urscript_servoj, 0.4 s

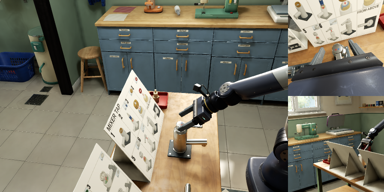R joints 28 2 123 66 18 100, 442 -128 968, 76 -7 -65, -10 -100 0, 81. Torso joints 410. Camera 501 655 1649, 9 -81 -58, -100 -7 -6
servoj([0.4857, 0.0339, 2.1477, 1.1560, 0.3204, 1.7478])
rq_move(68)
set_torso([0.410])

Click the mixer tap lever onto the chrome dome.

servoj([0.5095, -0.1645, 2.0917, 0.6809, 0.4744, 2.2625])
rq_move(0)
